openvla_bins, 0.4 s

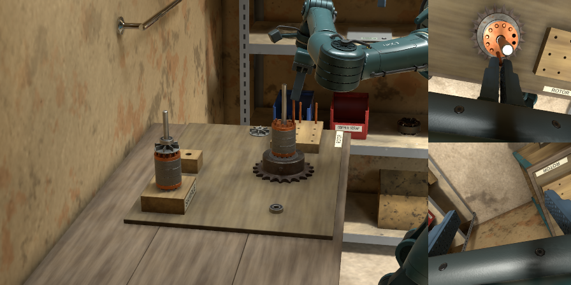R 481 -401 1985, 2 93 38, -45 35 -83, 110. L 197 -116 1719, -19 89 41, 21 -37 90, 4. Base. Camera 1579, -2 -93 -38

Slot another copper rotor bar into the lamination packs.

128 128 128 128 128 128 255 129 162 142 128 128 128 1 128 128 128
